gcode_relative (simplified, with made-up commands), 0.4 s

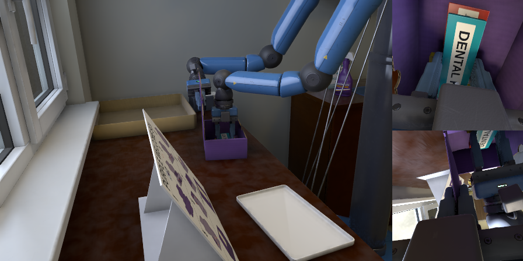R 554 -84 148, -7 82 -57, -100 -6 3, 8. L 475 -7 36, 0 6 -100, 100 -1 0, 44. Base. Camera 596 1161 503, -1 -94 -34, -100 3 -5

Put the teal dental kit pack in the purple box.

T1 G91 G1 X0.0 Y0.0 Z0.0 A0.0 B0.0 C0.0 S0.0
T2 G91 G1 X0.0 Y0.0 Z0.0 A0.0 B0.0 C0.0 S57.8
